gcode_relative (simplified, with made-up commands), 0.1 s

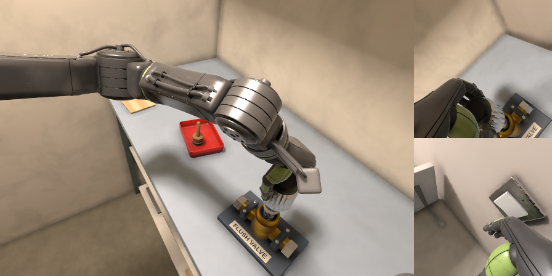R 590 -227 1211, 90 42 -7, 43 -87 25, 96, tips 15 -12 123, 21 106 124, 4 106 125, -13 107 122, -28 104 102. L 555 -25 993, -1 0 -100, -100 5 1, 50, tips 15 -15 124, 21 -81 125, 3 -80 125, -13 -73 121, -28 -74 109. Camera 290 -188 1359, 37 64 -67, 89 -46 6

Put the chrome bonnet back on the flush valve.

T2 G91 G1 X-0.8 Y0.8 Z-3.1 A0.0 B0.0 C0.0 S35.3
